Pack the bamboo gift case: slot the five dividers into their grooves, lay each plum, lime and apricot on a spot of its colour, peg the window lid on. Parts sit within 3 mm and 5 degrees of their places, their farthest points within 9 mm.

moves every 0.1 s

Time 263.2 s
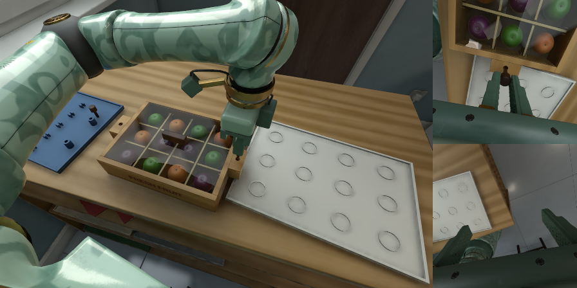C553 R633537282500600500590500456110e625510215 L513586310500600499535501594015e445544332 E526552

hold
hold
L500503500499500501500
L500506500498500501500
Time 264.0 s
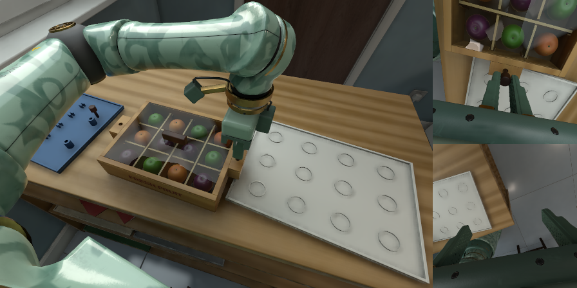C553 R633537282500600500590500456110e625510216 L513590310499600497535503594015e445547332 E526552

L500508499
L499509499
L499512500
L500513500
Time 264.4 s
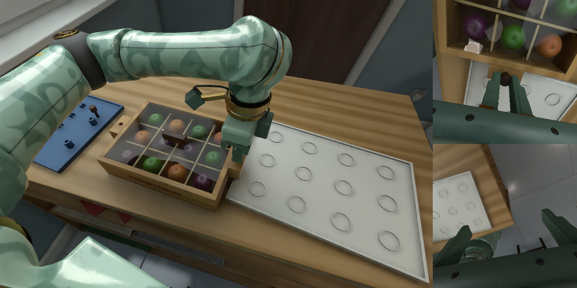C553 R633537282500600500590500456110e625510216 L513593311499600497535503594015e444549331 E526552

L500512500
L500511500
L499508500
hold
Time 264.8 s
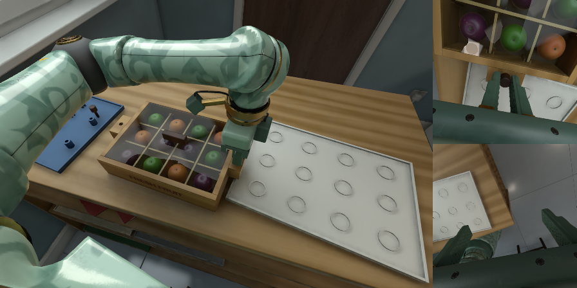C553 R633537283500600500590500456110e625510216 L513595311500600497535503594016e444552331 E526552

hold
hold
L500507500
L500509500
hold
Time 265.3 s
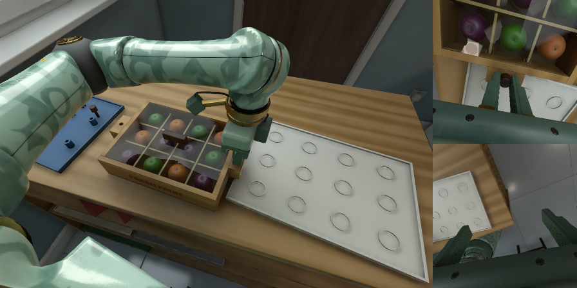C552 R633537283500600501590500456110e625510216 L513596311500600498535502594016e445552331 E526552

hold
L500504500e500506499
L500500500500500500500e501503500
L500499500e500501500
